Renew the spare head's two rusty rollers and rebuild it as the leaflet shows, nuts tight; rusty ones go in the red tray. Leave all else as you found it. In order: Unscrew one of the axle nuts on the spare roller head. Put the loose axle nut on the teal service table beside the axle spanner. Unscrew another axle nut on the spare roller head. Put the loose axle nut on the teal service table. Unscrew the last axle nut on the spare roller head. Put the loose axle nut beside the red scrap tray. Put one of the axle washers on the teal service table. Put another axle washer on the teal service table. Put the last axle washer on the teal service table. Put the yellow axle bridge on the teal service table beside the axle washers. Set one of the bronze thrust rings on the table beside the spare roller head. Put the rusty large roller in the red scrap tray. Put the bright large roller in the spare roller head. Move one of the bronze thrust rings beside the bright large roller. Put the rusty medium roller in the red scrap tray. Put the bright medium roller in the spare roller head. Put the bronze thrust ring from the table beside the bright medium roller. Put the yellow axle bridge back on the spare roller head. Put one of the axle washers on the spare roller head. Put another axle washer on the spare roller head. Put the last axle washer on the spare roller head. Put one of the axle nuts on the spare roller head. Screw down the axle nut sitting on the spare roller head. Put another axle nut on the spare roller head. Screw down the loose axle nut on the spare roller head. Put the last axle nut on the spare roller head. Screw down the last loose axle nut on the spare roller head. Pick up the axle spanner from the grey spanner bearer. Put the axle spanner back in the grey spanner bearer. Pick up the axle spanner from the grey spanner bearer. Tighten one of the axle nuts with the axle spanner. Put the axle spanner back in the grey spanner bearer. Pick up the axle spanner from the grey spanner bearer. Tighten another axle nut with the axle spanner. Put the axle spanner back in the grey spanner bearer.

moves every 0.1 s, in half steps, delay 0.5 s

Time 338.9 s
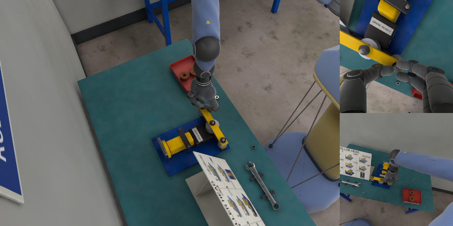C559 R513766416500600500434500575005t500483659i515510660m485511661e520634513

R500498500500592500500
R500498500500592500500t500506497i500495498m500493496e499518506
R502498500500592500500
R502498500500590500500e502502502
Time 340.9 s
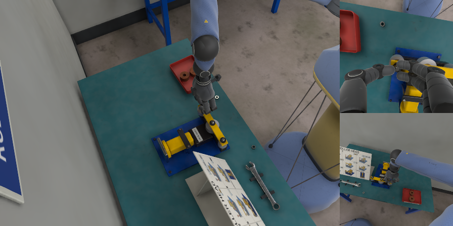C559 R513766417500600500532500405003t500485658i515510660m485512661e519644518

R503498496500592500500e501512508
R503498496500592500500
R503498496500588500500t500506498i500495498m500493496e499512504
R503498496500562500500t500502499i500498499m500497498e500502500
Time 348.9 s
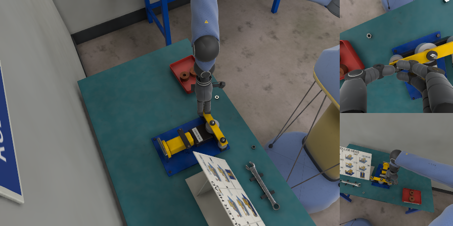C559 R513767417500600500484500401003t500485658i515510661m485511661e519646518

R502496498500536500500t500504498i500496498m500495497
Rt500499500i500501500m500500499
R502494498t500498500i500503500m500502500
R502492498t500497500i500504500m500503500
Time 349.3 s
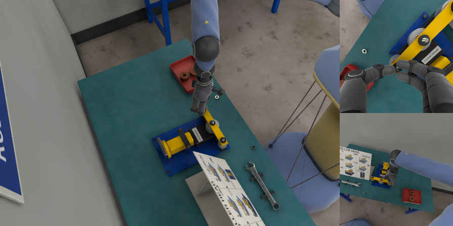C559 R513767417500600500444500417003t500485659i515509661m485511661e519643517

Rt500496500i500505500m500505500
Rt500493500i500510500m500508500
Rt500496500m500507499
hold
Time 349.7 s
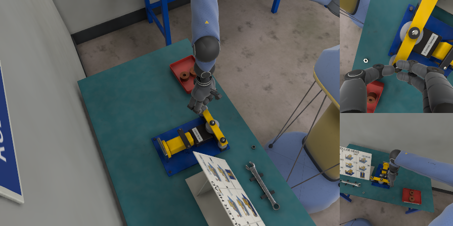C559 R513766417500600500428500430003t500485659i515509660m485512661e519643517

Rt500502500i500501500m500500499
R502490498t500494500i500507500m500506500
R502478498m500506500
R510474510500494500500
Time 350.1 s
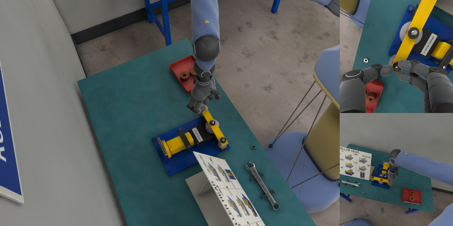C559 R513766417500600500428500430016t500479659i515516660m485518661e519643517

R524478527500482500500
R529486533500460500500e521492542
R523492530500432500500e518494534
R520496524500416500500e516498527
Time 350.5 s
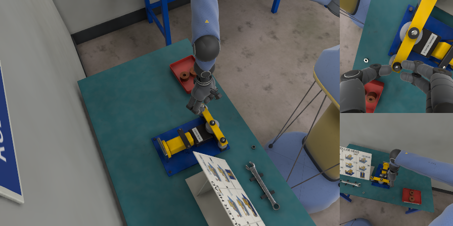C559 R513765417500600500428500430024t500476659i515523660m485522660e519642517

R519498520500412500500e514500525
R519498520502412500500e512502524
R519496522502412500500e512502524
R519496522500412500500e516502527
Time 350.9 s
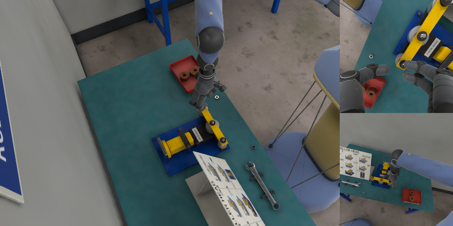C559 R517761422500600500446500416032t500472659i515527661m485526660e523640524

R519498522500414500500e516502527
R519500522502412500500e512504522
R519500522502412500500e512504522
R521504522500412500500e516506527
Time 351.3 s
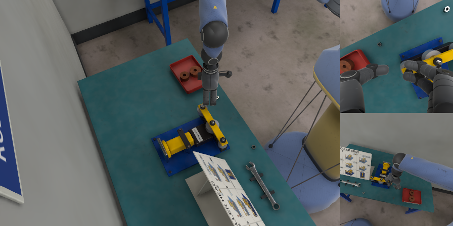C559 R521761427500600500511500401032t500472659i515527661m485526660e526639529

R521508522500412500500e515510529
R522518524500414500500e514518527
R524532527500414500500e512524524
R522550526500432500500
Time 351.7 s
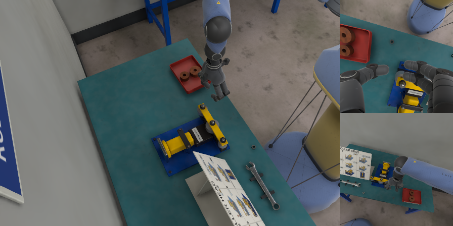C559 R524761433500600500571500430032t500472659i515527661m485526660e529639534

R519570522500464502500
R516572515500486502500
R510556510
R507532505500500500500e500518502
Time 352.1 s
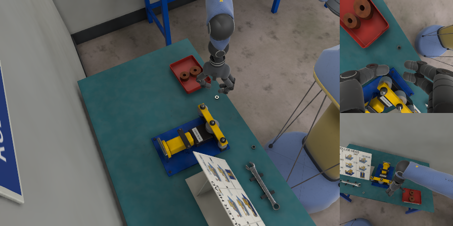C559 R529765438500600500599500489032t500472659i515527661m485526660e531641539

R506510501e503504507
hold
hold
R502500500t500502500i500499500m500499500
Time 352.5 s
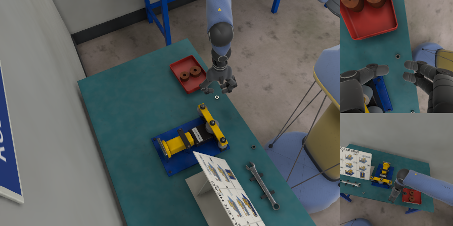C559 R532780443500600500599500516032t500472659i515527661m485526660e530651540

R498514502500494500500t500503499i500499499e504532511
R497530506500488500500t500506498i500496498m500496498e506550521
R497538508500488500500t500501500i500499500m500499500e505546517
R499538504500492502500t500503499i500496499m500496499e501532506
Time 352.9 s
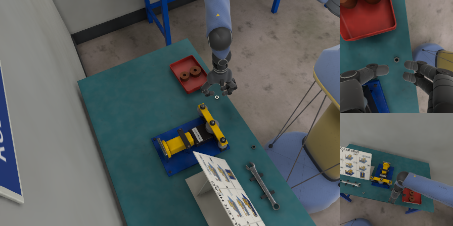C559 R532783443500600500599500515032t500472659i515527661m485526660e530651540

R502534500500496502500t500507497i500493498m500494498
R502524498t500501501i500497501m500498501
R502510498t500500501i500499500m500499500
Rt500503499i500496499m500496499
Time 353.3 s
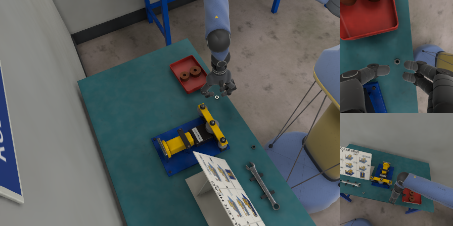C559 R531788445501600500598499521026t500476657i515525659m485524659e530658542

Rt500498501i500501501m500501501
Rt500502501i500497501m500497501
R502498498t500503502i500497501m500497501
Rt500504501i500495500
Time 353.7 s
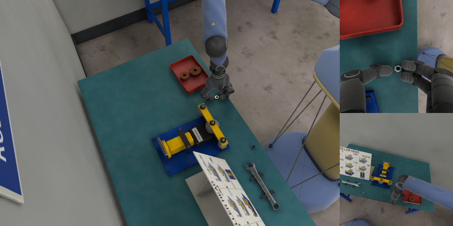C559 R531795445500600500597500524019t500479657i515520659m485521659e529662541

Rt500504500i500495500m500495500
Rt500504500i500495500m500496500
Ri500495500m500496500
Rt500503500i500495500m500495500
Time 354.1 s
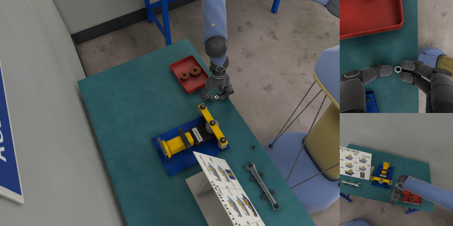C559 R531795445500600500597500524018t500479658i515519660m485519660e530662541

Rt500499500i500495500
Ri500495500m500500501
Rt500504497i500497498m500498498
Rt500510494i500495496m500495496
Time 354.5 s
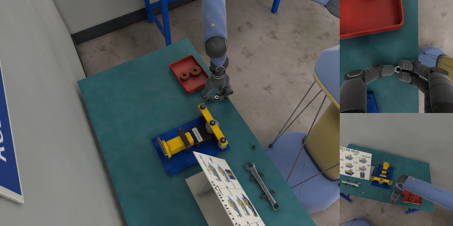C559 R531795445500600500597500524007t500485659i515513660m485514660e530662541

Ri500495496m500494496
Rt500508496
Ri500493496m500492496
Rt500508496
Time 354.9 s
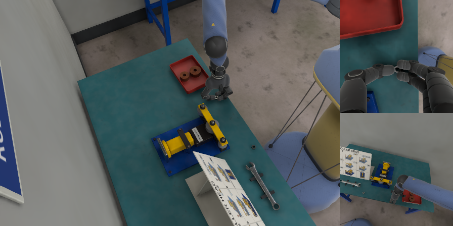C559 R531795445500600500597500524004t500484659i515509661m485512660e530662541

hold
Rt500509496i500492496m500491496
R502496498t500509495i500492495m500491495
R502488498t500511494i500491494m500490494
